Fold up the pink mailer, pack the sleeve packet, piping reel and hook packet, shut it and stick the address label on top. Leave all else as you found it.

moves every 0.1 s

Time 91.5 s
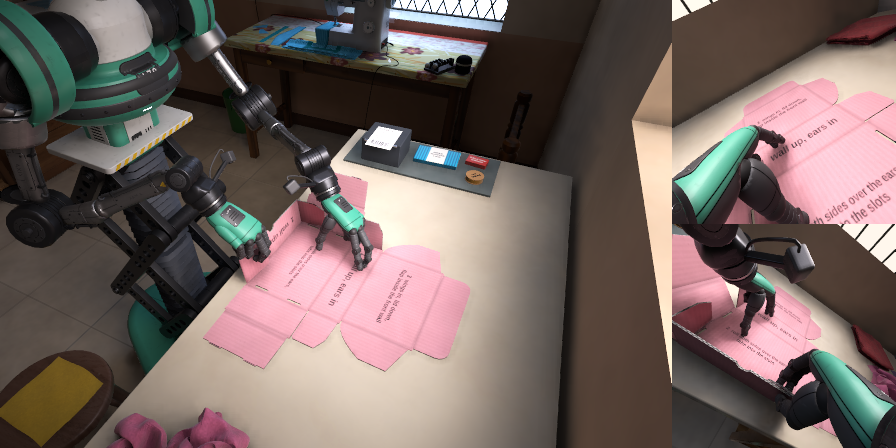C541 R457661407503600508589501455006t515540621i523562624m506560622r491541557l478541551e352640412 L503672415489596476416504554096t515511622i524396625m506395625r490460567l479461560e447631515

R510466487500491500500t500499500i499501500m500501500
R507463486500489500500i500502499m500503500
R504476490t499493501i501506500m500506501r500499502l500499501
R502492496500497501500t500483503i501513501m500513502r500499504l501498503
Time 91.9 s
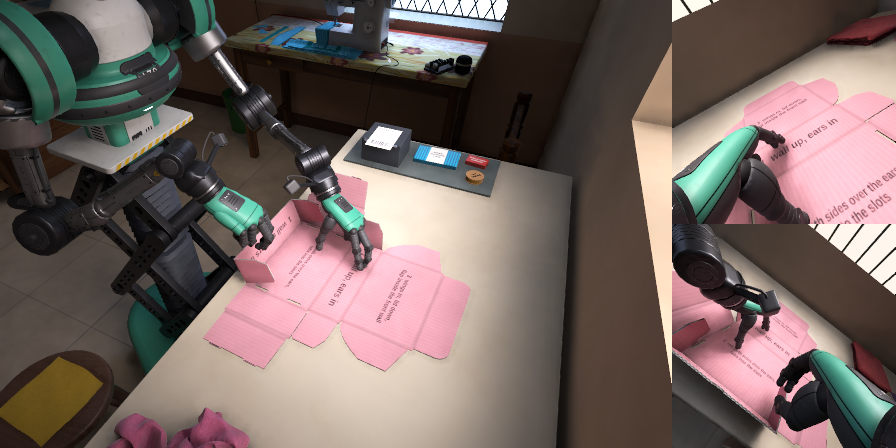C541 R458648403503600509594500465015t515536621i523566624m506565623r491540559l478541553e359640405 L503672415490596475416505554096t515511622i524396625m506396625r490460567l479461560e447631515

R502500499t500477503i501518502m500517503l500500503
Rt500481502i500513501m500514502r500499503l500500503
Ri500505501l500500503 Lt497494501
Rt500495500i500501500r500500502
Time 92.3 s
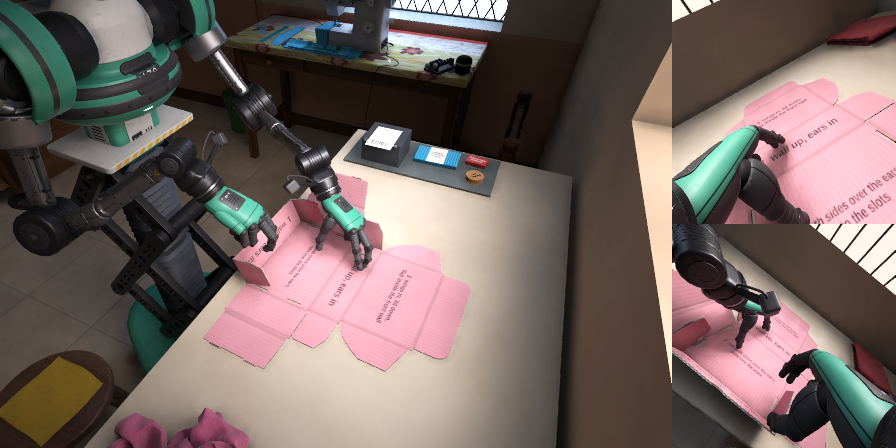C541 R458648404502600508594501466052t515514624i523581626m506581625r491539562l478540557e360640405 L503672415490596475416505554096t515511622i524396625m506396625r490460567l479461560e447631515

R503502498r500500502 Lm498498501
R504502497l500500501
R504502498r499500502
Rr499501502l501499502
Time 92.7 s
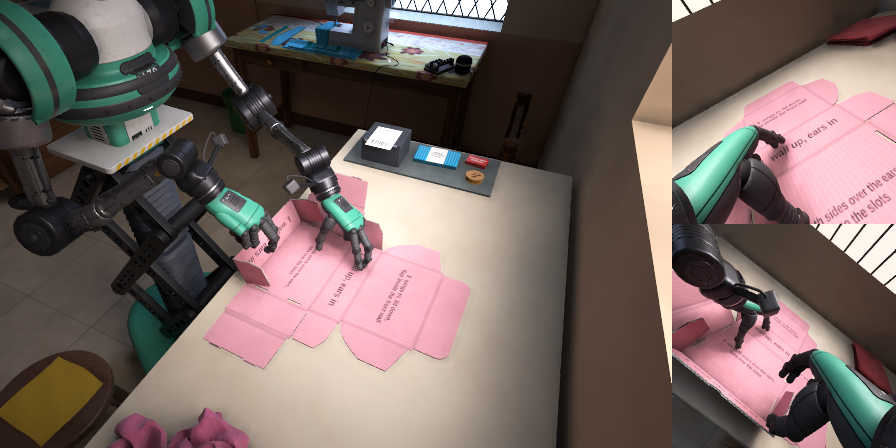C541 R459649403502600508594501466053t515513624i523581625m506581625r490539565l478540558e360640405 L503672415490596475416505554096t515511622i524396625m506396625r490460567l479461560e446631515

Rl500499501
Rl500499501
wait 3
Rt500498501i500502501m500499500 Lm499498501
Rt500492501i498509501m499485493
Rt500484501i495517500m499471477
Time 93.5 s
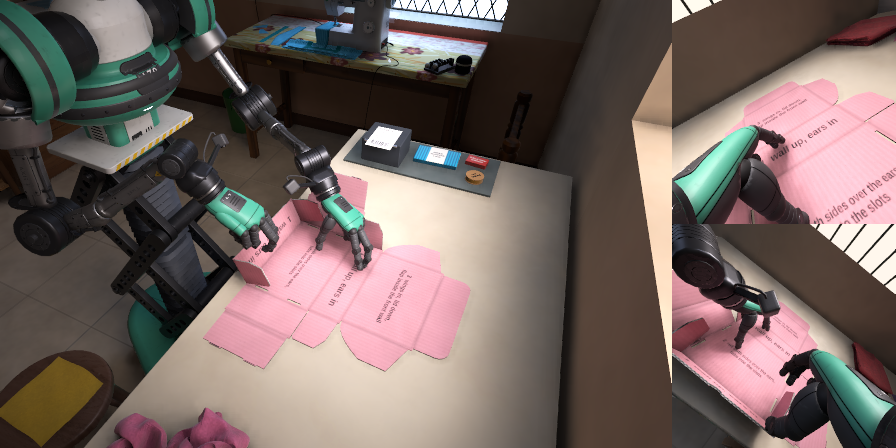C541 R459649403502600508594501466057t515508625i522588627m505571621r490540566l478539560e360640405 L503672415490596475416505554096t515511622i524396625m506396626r490460567l479461560e446631515

Rt500480499i494519498m500468460
Rt500484497i494514497m501480460
Rt500491498i496507498m501492478 Lm499498500
hold
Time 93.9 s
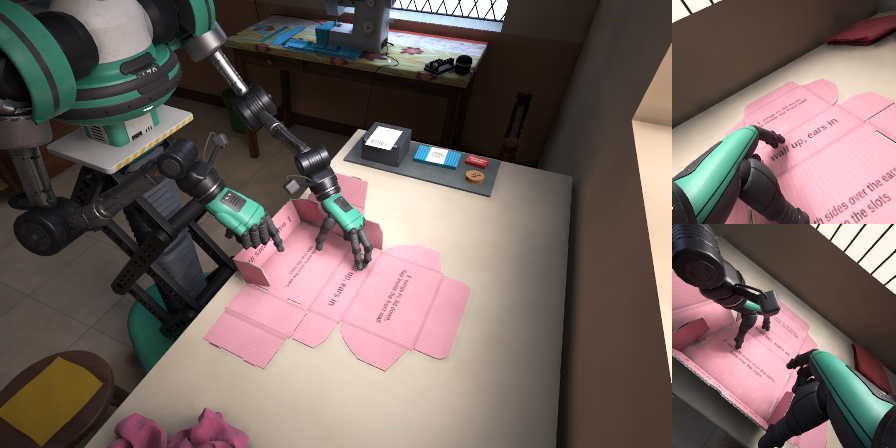C541 R459649403502600508594501466071t515488623i515606624m506544578r490540566l478539560e360640405 L503672415490596475416505554096t515511622i524396625m506396625r490460567l479461560e446631515

Rm500500496
hold
Lt498494501
hold
R503501498t500506502i500498501
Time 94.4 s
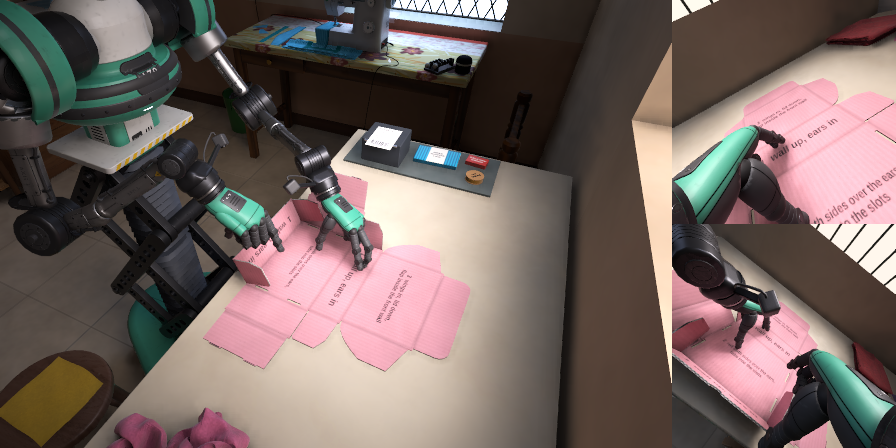C541 R459649403502600508594501466072t515488623i515605624m506544575r490540566l478539560e360640405 L503672415489596475416505554096t515511622i524396625m506395625r490460567l479461560e447631515

R508502492500494499500t500512502i500493502
R513503486499486498500t500515500i500489501
R516504482499482498500i500487500
R517504481499481498500t500507494i500489494 Lm499499501
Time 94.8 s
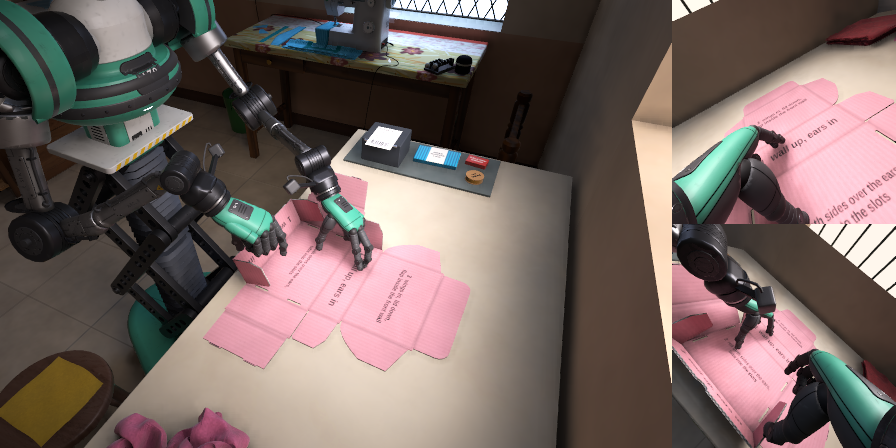C541 R464650398503600507599498486048t515504624i515591625m506544575r490540566l478539560e362638399 L503672415489596475416505554096t515511622i524396625m506395625r490460567l479461560e447631515

R517504481499481498500t500509489i500488487
R517503481499482498500t501512487i500489488
R516503482499482498500t501511498i501490498m500500498r500500499l501501498
R516503482499481498500t500500497i500500496m500500499r501500500l501500500
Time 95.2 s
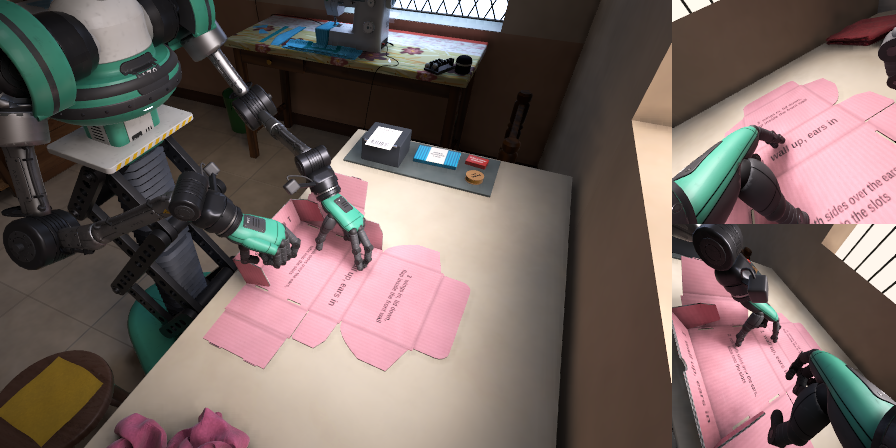C541 R470650390504600506599495514028t516517615i516577615m506544574r490540565l479539559e367635390 L503672415490596475416505554096t515511622i524396625m506395625r490460567l479461560e447631515

R516504482499481498500t499499494i500500494r500500501
R517504482500482498500t500498493i500502493r500500501
R517504482499482498500
R516505482499482498500
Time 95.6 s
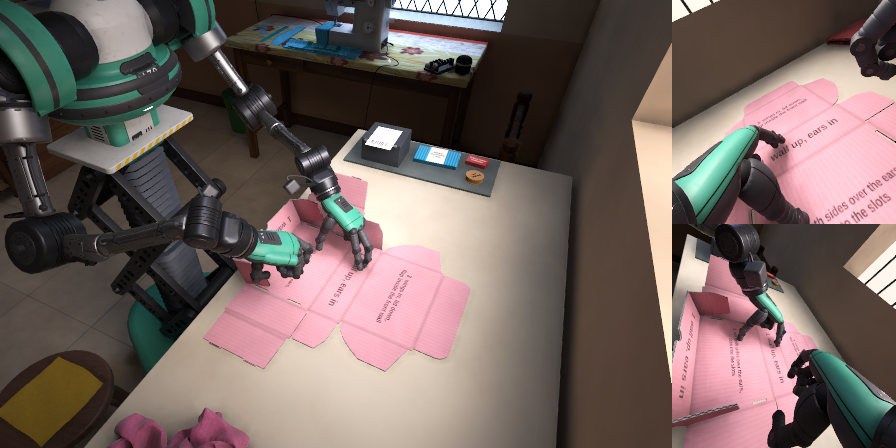C541 R476652383505600506591493541031t516515608i516579608m506544574r490540566l479539560e374630383 L503672415490596475416505554096t515511622i524396625m506395625r490460567l479461560e447631515

R515507482499482498500t500500499
R515509481499482498500
R516518474499488498500
R518529466
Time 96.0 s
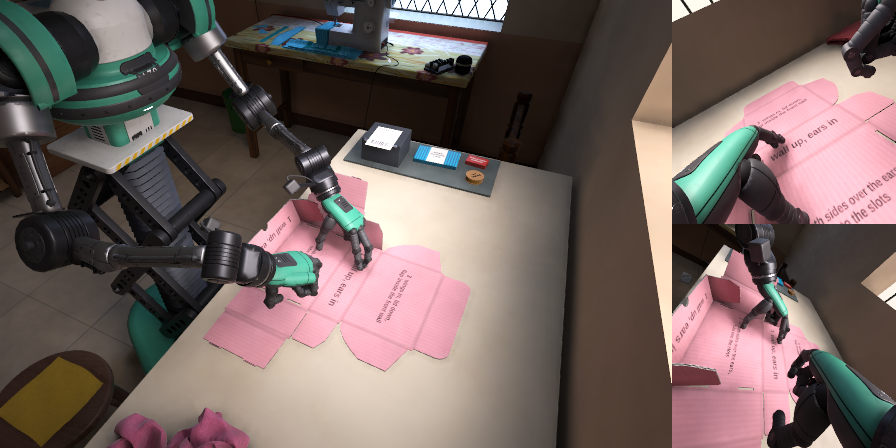C541 R482657373507600506580491559031t516515607i516579607m506544574r490540566l479539560e383625379 L503672415490596475416505554096t515511622i524396625m506395625r490460567l479461560e447631515

R518536462
R516537464
R511533477
R505527492
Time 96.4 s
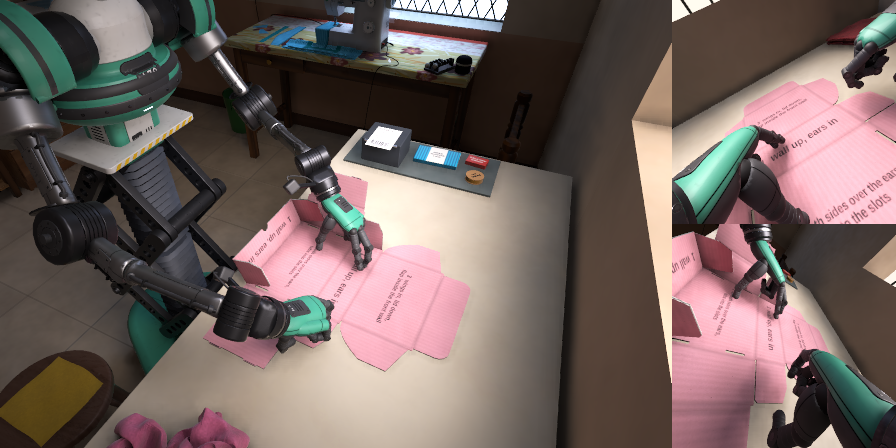C541 R487671361507600506580491559031t515515607i516579607m506544574r490540566l479539560e393620378 L503672415490596475416505554096t515511622i524396625m506396625r490460567l479461560e446631515

R502521500
R502517501
R502514500
R502513500
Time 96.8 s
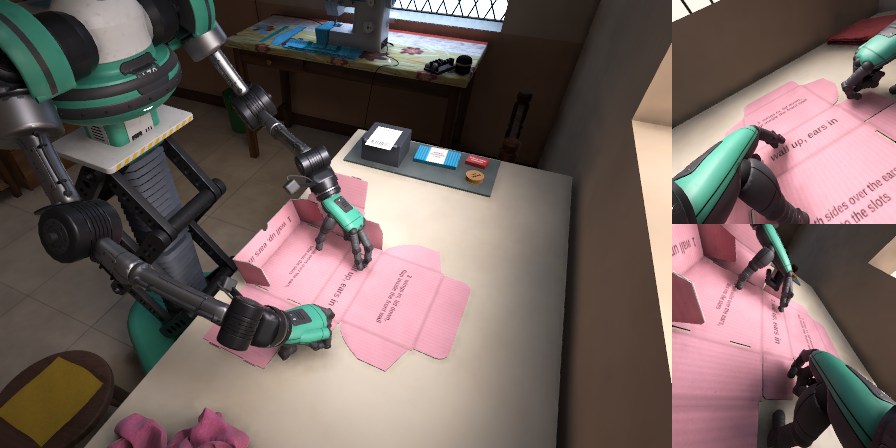C541 R487677362507600505581491559031t516516607i516579607m506544574r490540566l479539560e394620380 L503672415490596475416505554096t515511622i524396625m506395625r490460567l479461560e447631515

R502511500
hold
Lm499500500
hold
R501510500 Lm499501500
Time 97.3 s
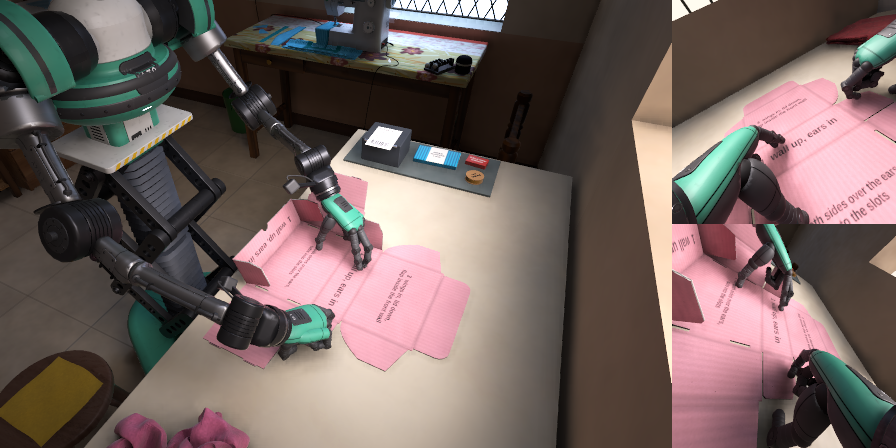C541 R487677361507600504581492558030t516516607i516579607m506544574r490540566l479539560e395620380 L502672415489596476416504554096t515510622i524396625m506394625r490460567l479461560e447631515

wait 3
Rt499499501
Lm499502501
hold
hold
L500514501m498502502
Lm498503502
hold
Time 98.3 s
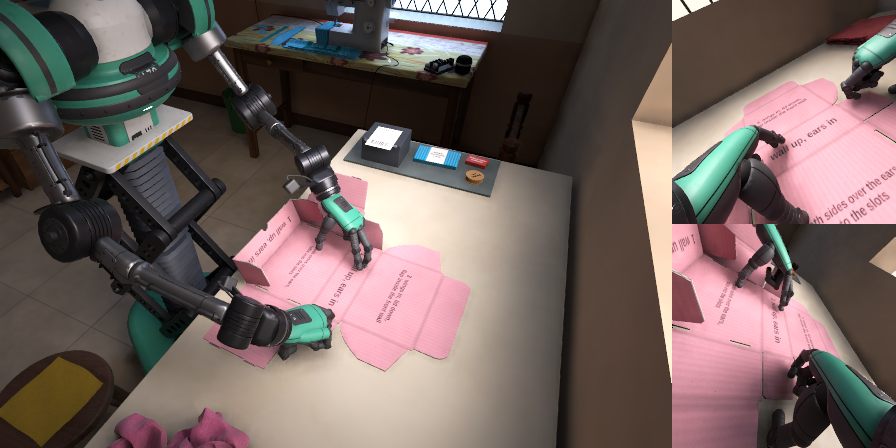C541 R487677362507600504581492558031t516516607i516579607m506544574r490540566l479539560e394620380 L502672415489596475416505554096t515510622i524396625m506395625r490460567l479461560e447631515

Rt498498501
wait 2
R504510503 Lm499504501
R506509506
R508509508
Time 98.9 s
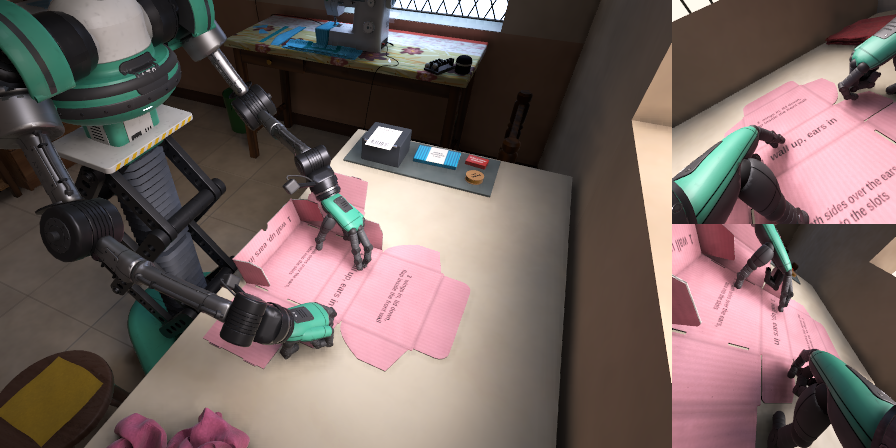C541 R489677363507600504581492558032t515514607i516579607m506544574r490540566l479539560e395620380 L502672415489596475416505554096t515510622i524396625m506395625r490460567l479461560e447631515

R508508509
R506506507505500496500t500501500 Lm499504501
R503503504509500490500t501501500 Lm499504501
R500499500510500488500t502501500
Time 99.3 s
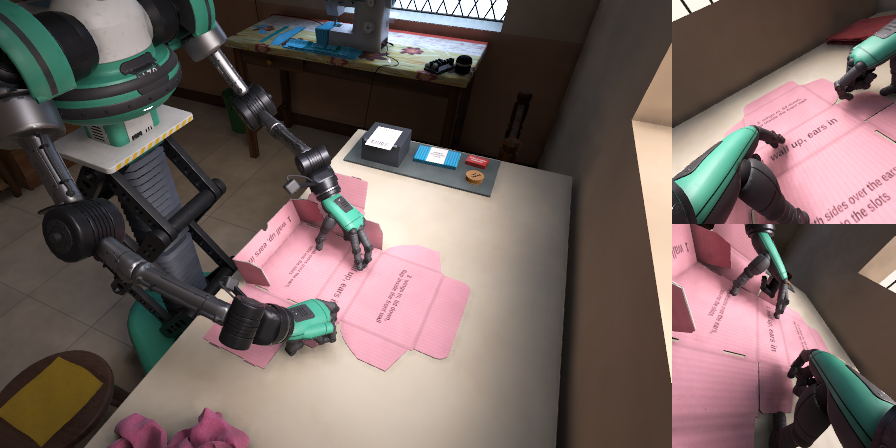C541 R490676365516598511580481557032t513515607i516579607m506544574r490540566l479539560e395621381 L503672415489596475416505554096t515511622i524396625m506395625r490460567l479461560e447631515

R501495500509500489500
R502491501508500492500t503501500
R503487503506500494500t503501499 L500514502501500501500
R504485506504500496500t503502499
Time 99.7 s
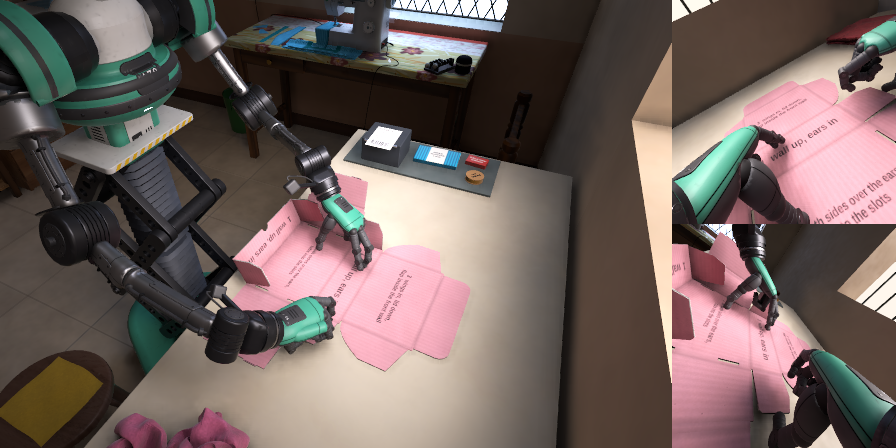C541 R491671365527594519577467555032t514514608i516579607m506544574r490540566l479539560e392623382 L503672415490596476416505554096t515511622i524396625m506396625r490460567l479461560e447631515

R506485509t502501500i500498500
R508486513501500501500t502503500i501497500r500500499l500500499
R509487516500500502500t502505500i501496499m500500498r500500497l500500498
R510491520498500503500m500500497
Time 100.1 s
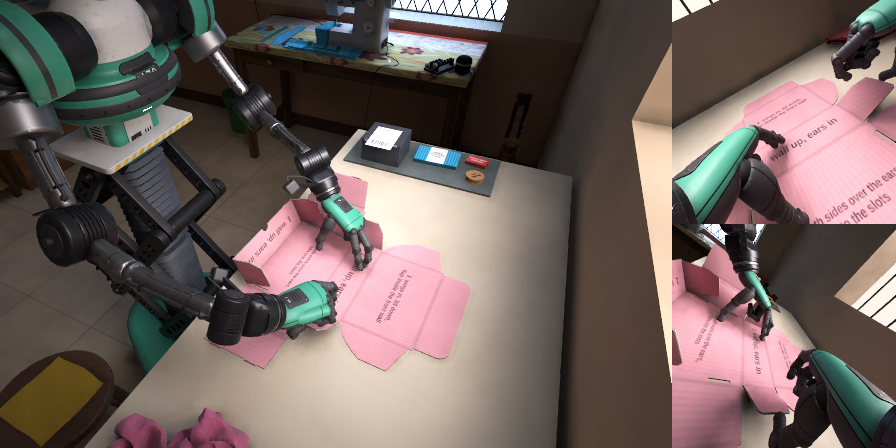C541 R492663368526595519577468555030t514514607i517575607m506544573r490540564l479539558e391624382 L503672415490596476416505554096t515511622i524396625m506396625r490460567l479461560e447631515

R512497524497500505500l500501498
R513503528497498506500t503507499i500497500r500501498
R514510532498495505500t503507499i500497500m501500498l500501498 Lm500504502
R514519533500494503500t503507499i500495499r500501498
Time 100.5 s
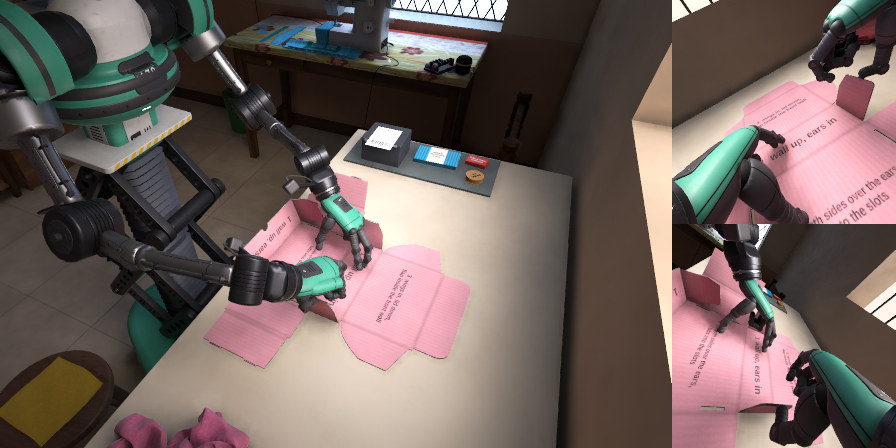C541 R496659378519597514576476561017t516525604i517572607m506544570r490541562l478540556e394623383 L502672415490596476416505554096t515510622i524396625m506394625r490460567l479461560e447630515

R512527530501494501500t502504500i500495499m500500498
R511527523502494500500t501501500i501495499r500500498l500500499
R510518518501493499500t501502500i500498500r500500499 Lm499504501
R507520515500493499500i500499501
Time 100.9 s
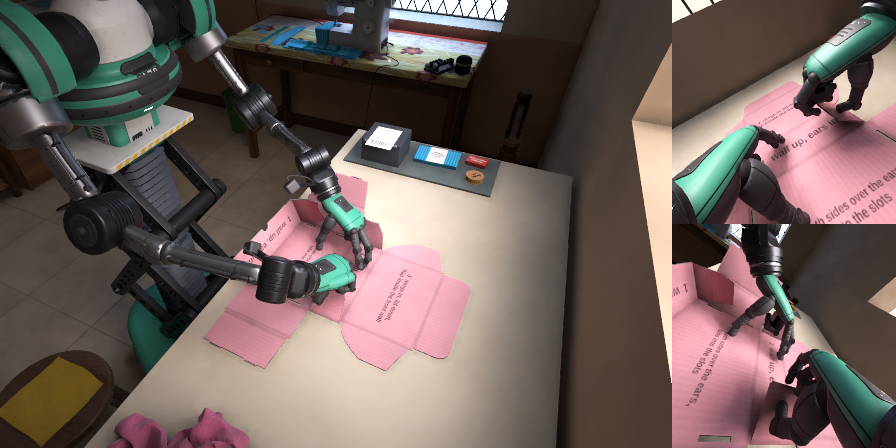C541 R500670388517597517570476568014t517527605i517567606m506544568r490541561l478540555e400623388 L503672415490596475416505554096t516511622i524396625m507396625r490460567l479461560e446631515

R506523512500494500500t500502501i500498501m500500501r500500501l501500501
R505518506500496500500t500503500i500497500 L499514501m498503501
R503508502t501504499i501496499m501500500
R501494498499500502500t501499501i500501501m500500503r500499503l500499503
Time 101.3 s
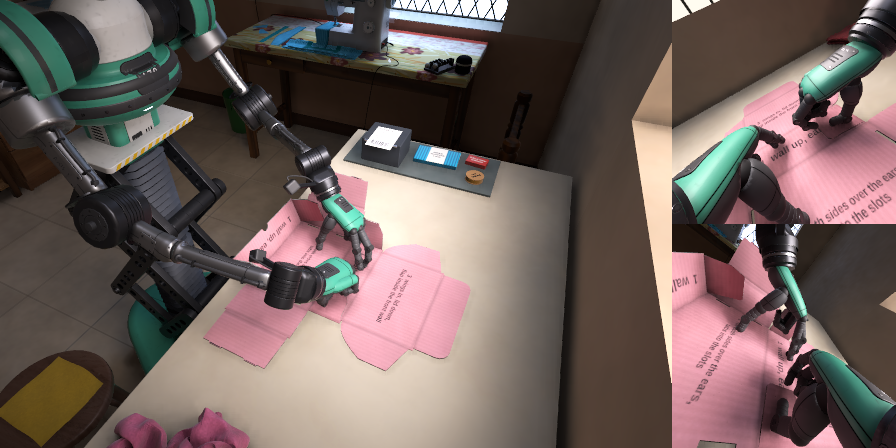C541 R501674391516597518566476571009t517530604i518564606m507544569r490541562l479540556e403621390 L503672415490596475416505554096t515511622i524396625m506396625r490460567l479461560e447631515

R500482496498500503500t500496502i499504501m500500505r499501503l500500502
R500474493496500504500t500494502i499505501r500500502l500500502
R499472492495500505500t500495502r500500502l500500502
R498470488495500505500t499495500i499505500
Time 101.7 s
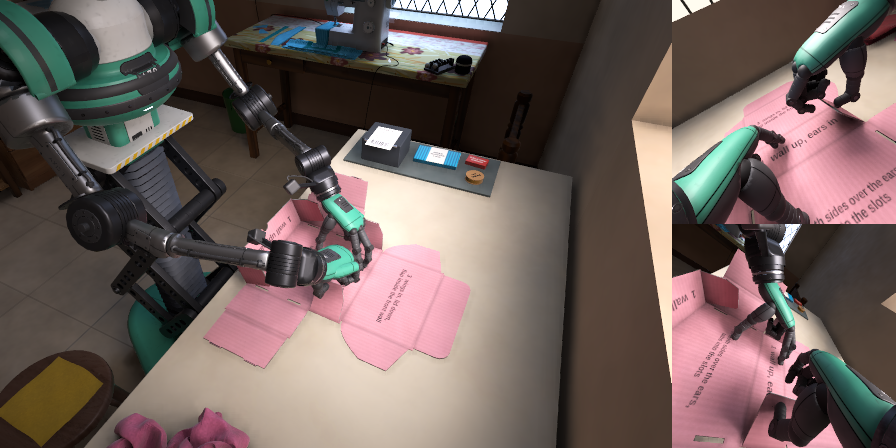C541 R500663388510599511567485572018t517523607i517569607m506544574r490541565l479540559e402620387 L503672415490596476416505554096t515511622i524396625m506396625r490460567l479461560e447631515

R495471484494500506500t500499500i500502501
R487479475t499495499i499506500
R476490466499500502500t500498500i500502500
R468501462t499494501i499506500
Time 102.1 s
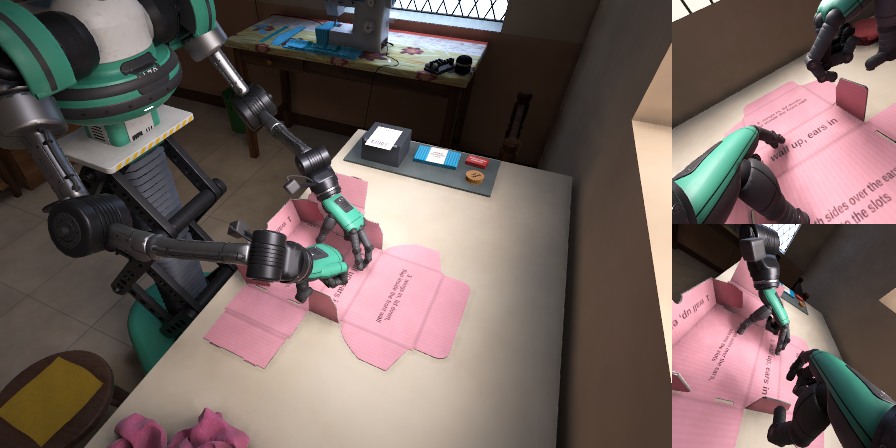C541 R492655376506600506568491573025t517519606i516574608m506544574r490541566l479539560e399618381 L503672415490596475416505554096t515511622i524396625m506396625r490460567l479461560e447631515

R465507465t499496501
R462513471
R460517476 Lm499503502
R459520478
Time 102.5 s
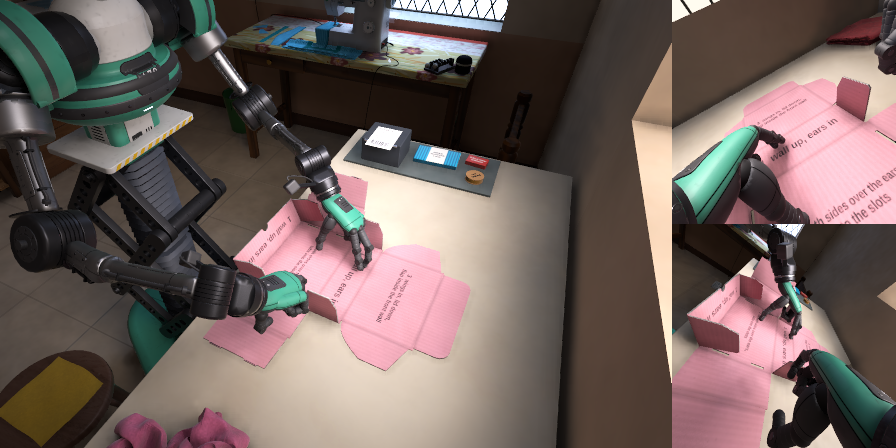C541 R474660365506600507568491573030t516516607i516578608m506544574r490541566l479539560e384621375 L503672415490596475416505554096t515511622i524396625m506396625r490460567l479461560e447631515

R459521478
R459521479 Lm500502501
R460521480
R474522487
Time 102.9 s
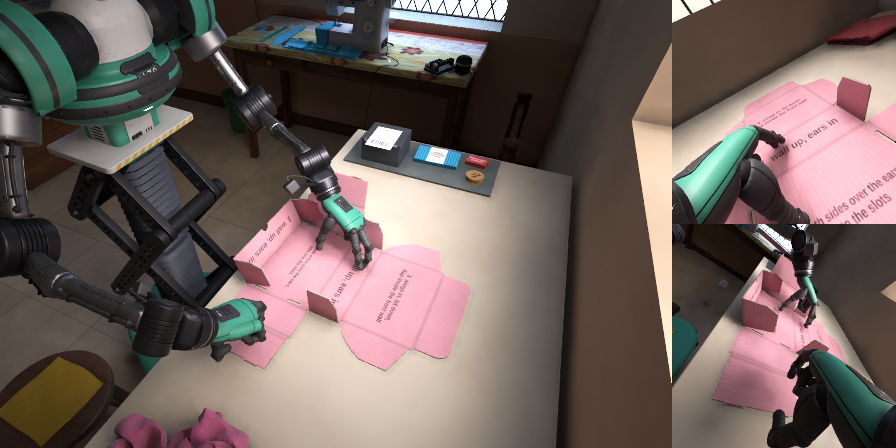C541 R456669357506600506568491573030t516516607i516578608m506544574r490541566l479539560e369624374 L503672415490596475416505554096t515511622i524396625m506396625r490460567l479461560e446631515

R491523495
R501520500
R503516501
R503514500
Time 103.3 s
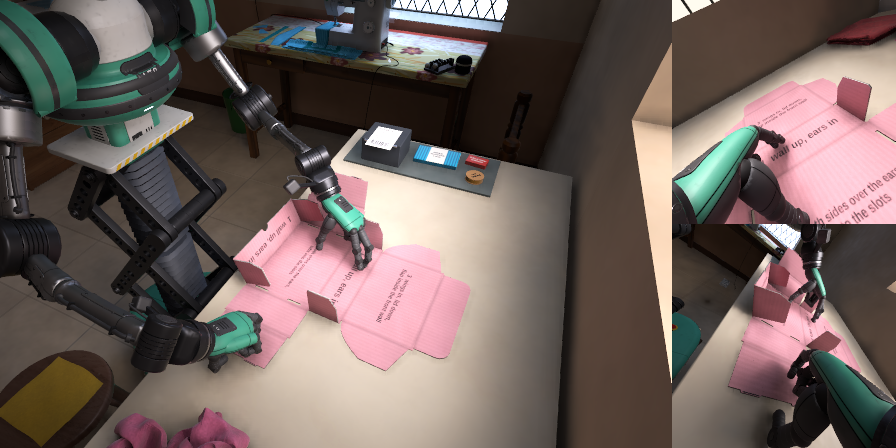C541 R455676357506600507568491573030t516516607i516578608m506544574r490541566l479539560e368625375 L503672415490596475416505554096t515511622i524396625m507396625r490460567l479461560e446631515

R502513500
R502510500
R501510500 Lm499502501
Rt500499500
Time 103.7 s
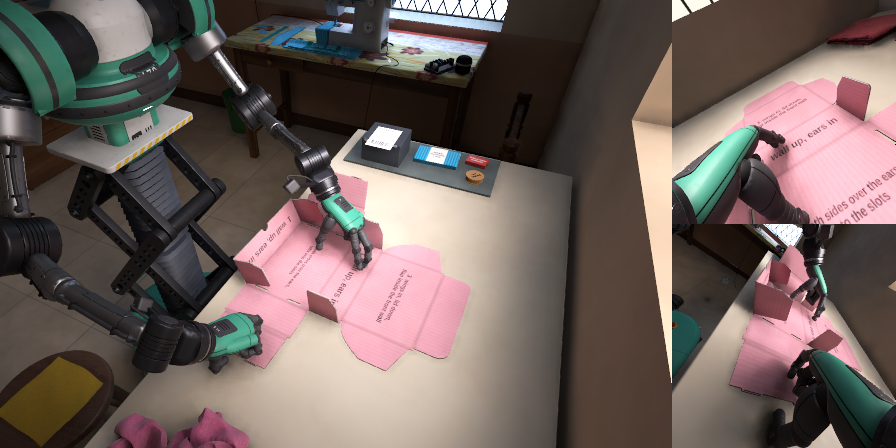C541 R455677357506600505568492573029t516517607i516578608m506544574r490541566l479539560e368625375 L503672415490596476416505554096t515510622i524396625m506395625r490460567l479461560e447631515

Lm499503501
hold
Rt499498501
hold
hold
Rt499497501
Lm499504501
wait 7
R503509503
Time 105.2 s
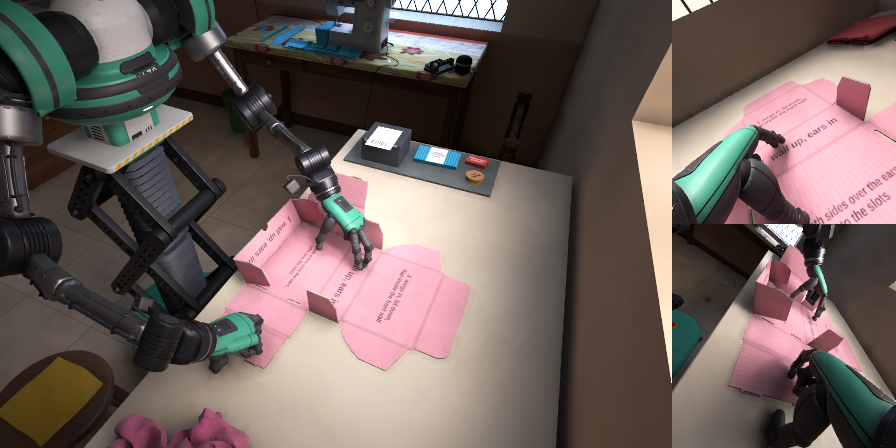C541 R455677357506600505568492573030t516516607i516578608m506544574r490541566l479539560e368625375 L503672415489596476416504554096t515511622i524396625m506395625r490460567l479461560e447631515

R505509507 Lm498505502
R507508509
R507508510503499500500
R505505507506499496500
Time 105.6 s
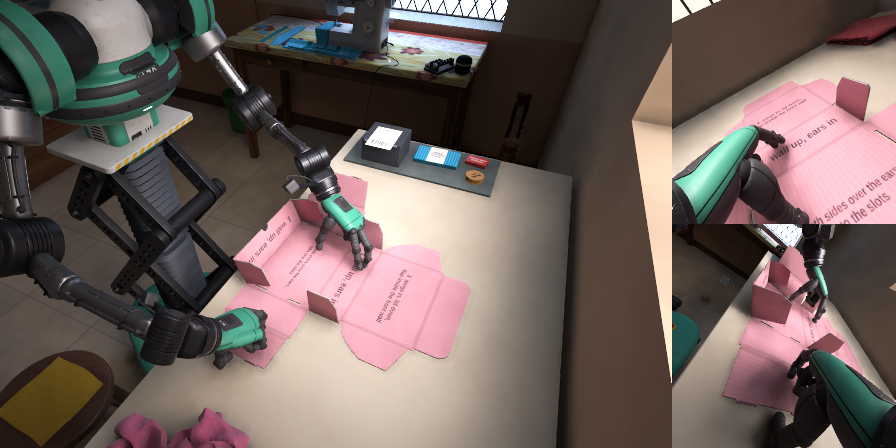C541 R457676360506600506568491573032t515514608i516578608m506544574r490541566l479539560e369626376 L503672415490596475416505554096t515511622i524396625m506395625r490460567l479461560e447631515

R503502503510500493500t501500500 Lm499505501
R501498500511500492500
R501494500509500493500t501501500
R502489501507500495500 Lm500504501
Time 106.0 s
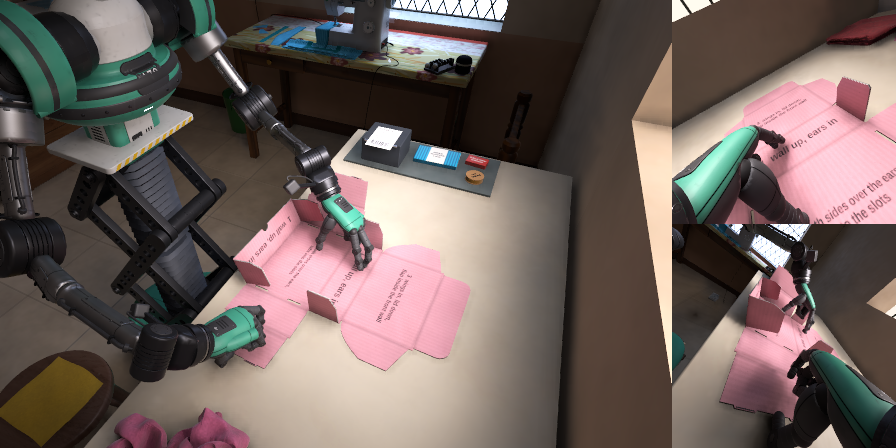C541 R458674361517597519566475571032t515514608i516578608m506544574r490541566l479539560e368627377 L503672415490596476416505554096t515512622i524396625m506396625r490460567l479461560e447631515

R503486502505500496500t500501500
R504484504
R505484507 Lm499504502
R507484509500500501500
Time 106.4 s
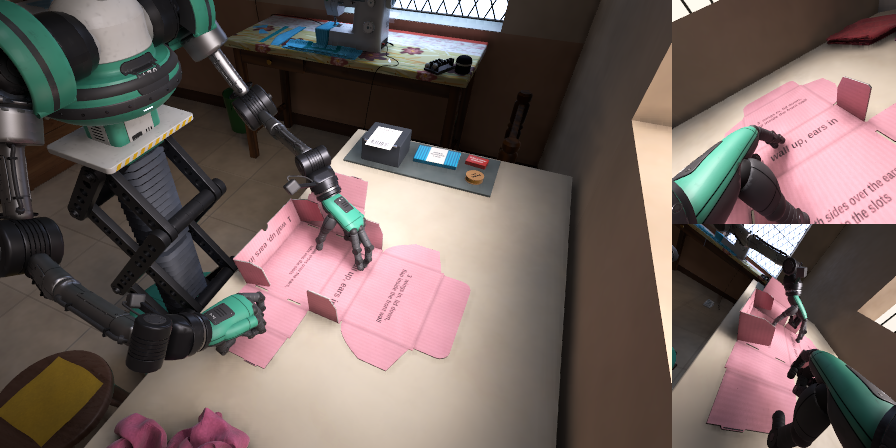C541 R459667363520596521565471570031t515515608i516578608m506544574r490541566l479539560e367627378 L503672415490596476416505554096t515512622i524396625m506396625r490460567l479461560e447631515

R508485512499500502500
R510488514497500503500
R511491516496500503500 Lm499503501
R511493516498500502500
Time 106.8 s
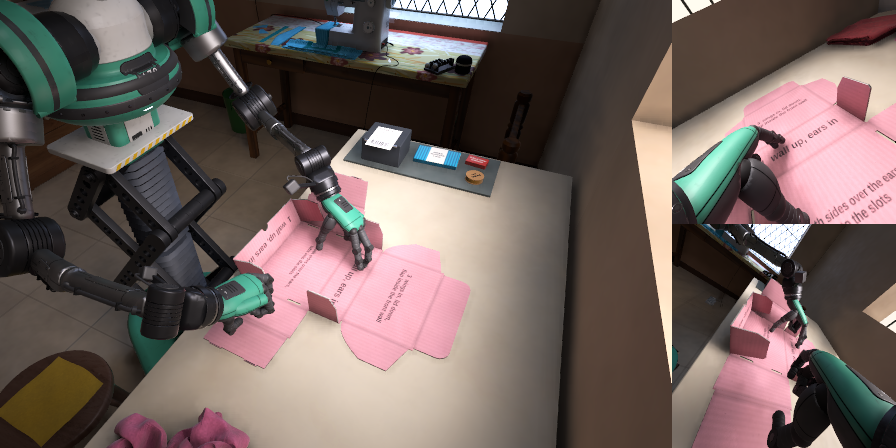C541 R463661370516597517566476571031t515515608i516578608m506544574r490541566l479539560e368627378 L503672415490596475416505554096t515511622i524396625m506396625r490460567l479461560e446631515

R508494513501500500500
R500494497503500499500
R492494480503500498500
R488501471503500497500
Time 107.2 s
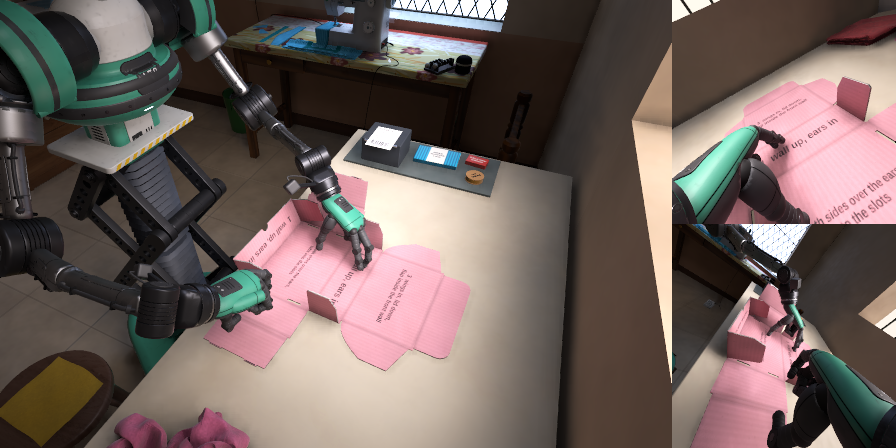C541 R461658367518596520566473570031t515515608i516578608m506544574r490541566l479539560e367627377 L503672415490596475416505554096t515511622i524396625m506396625r490460567l479461560e447631515

R488511472504500497500
R490521477504500497500
R493526482504500497500
R498527493504500497500
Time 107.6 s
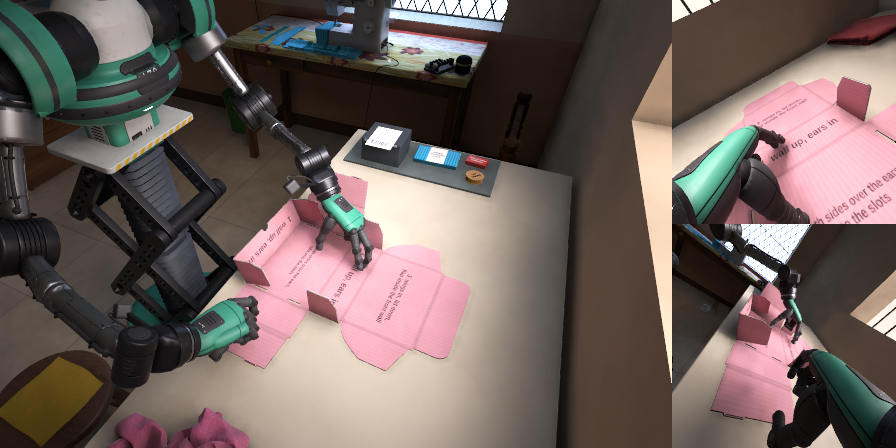C541 R457667359523594526564465569031t515515608i516578608m506544574r490541566l479539560e367626376 L503672415490596476416505554096t515511622i524396625m506396625r490460567l479461560e447631515

R504523504503500498500
R508515514501500499500t500503500i500498500m500500499l500500499 Lm499502502
R511506518t500502499m500499500l500499500
R509496516498500502500t500503499i500498499
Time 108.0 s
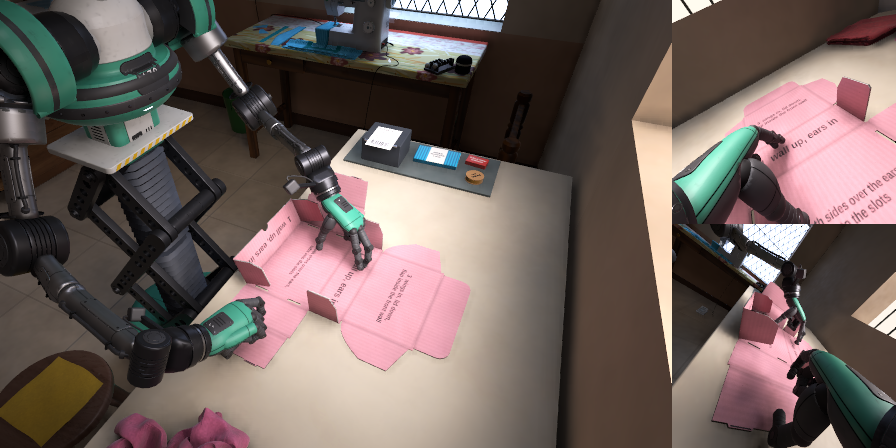C541 R460671365525593527563463568028t515517607i516576608m506543574r490541566l478539559e369628379 L503672415490596475416505554096t515511622i524396625m506396626r490460567l479461560e446631515

R507489510496500504500t501506498i501494498m500500498r500500498l501500498
R505488508493500507500t501504500i501495500m500501500r500499500l501500500
R505490508490500509500t501506500i500496501m500500501r500500501
R503492507489497510500t501507500i500496501l500500501
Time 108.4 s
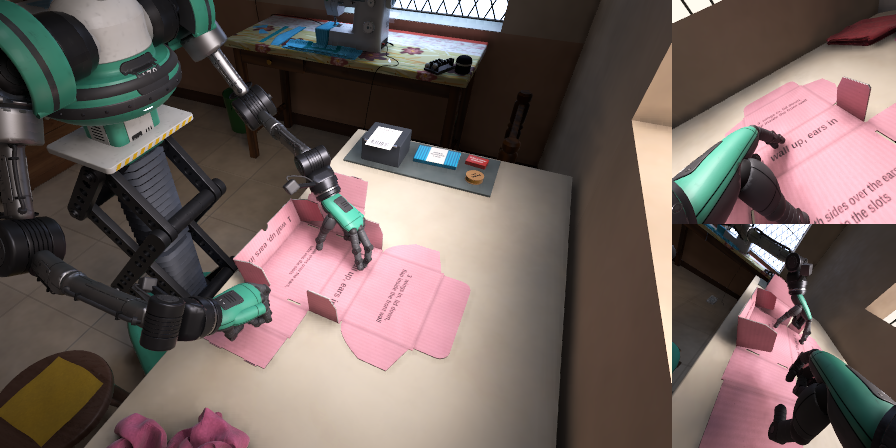C541 R461666368515598516566479572019t516523607i517571608m506543574r490540566l479539559e367628378 L503672415490596475416505554096t515511622i524396625m506396626r490460567l479461560e446631515

R501494505489494510500t501508500i501493500 Lm500502501
R503496505488494510500t501507500i501495500
R505498507489495509500t501506500i501495500
R504499504494497506500i500495500
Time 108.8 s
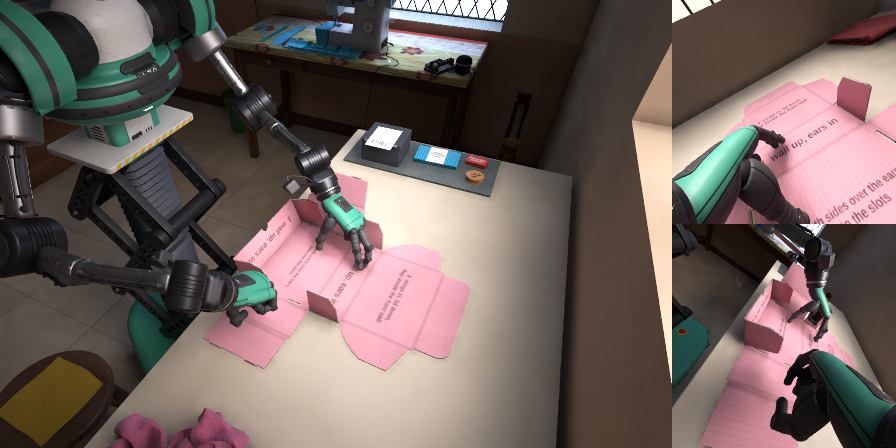C541 R461665371500600501562499579007t518532607i518564608m506543574r490540566l479539560e371625375 L503672415490596475416505554096t515511622i524396625m507396626r490460567l479461560e446631515

Rt500499500
R501502499500500500500t500499500 Lm499502501
Rt500501500i501496500
Rt500504500i501495500 Lm499501500
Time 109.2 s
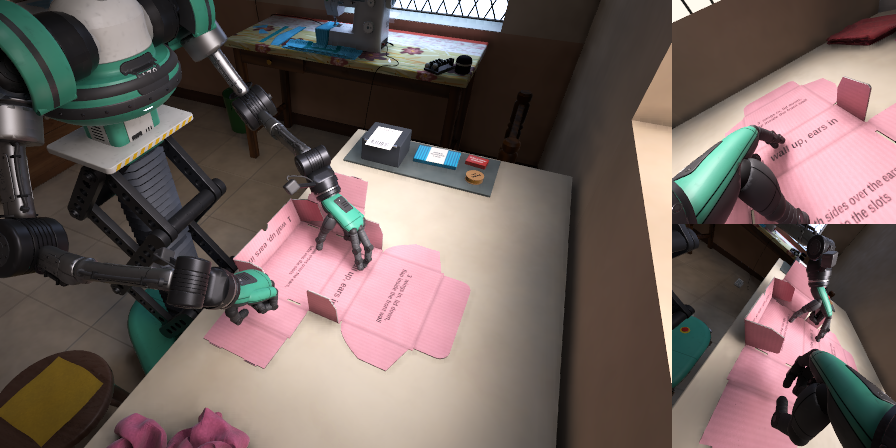C541 R461665371500600500561500579004t518533607i518560608m506543574r490540566l479539560e371624375 L503672415490596475416505554096t515511622i524396625m506396625r490460567l479461560e446631515

R502501499t500504500i501495500
Rt500504500i500495500
Ri500495500
Rt500502500i501495500
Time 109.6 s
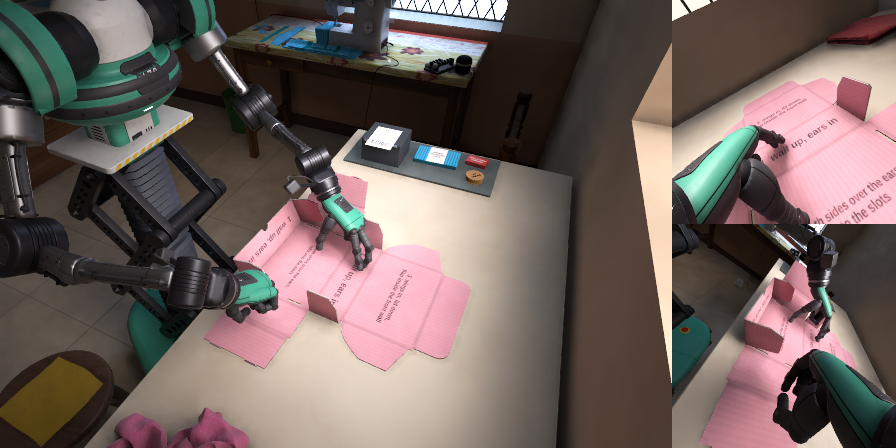C541 R461665371500600500561500579000t518537607i519553608m506543574r490540566l479539560e371624375 L503672415489596476416504554096t515511622i524396625m506396625r490460567l479461560e447631515

Rt500502500 Lm499502502
Rt500503500i500498500
Rt500504500
Rt500505499
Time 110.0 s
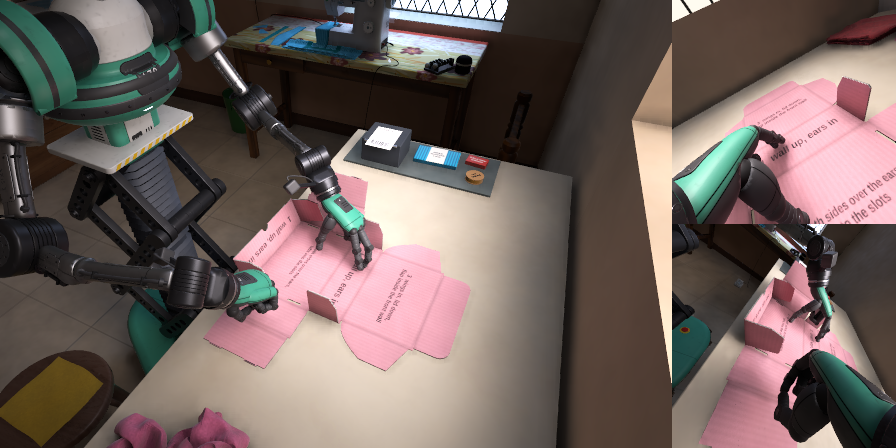C541 R461665371500600500561500579000t518539607i519552609m506543574r490540566l479539560e371624375 L503672415490596476416505554096t515511622i524396625m506396625r490460567l479461560e447631515

Rt500502498i501497498m500500499r500500499l500500499
Rt500502498i501497498m500500497r500500497l500500498
Rl501500497 Lm499501501
Rm500500497r500500497
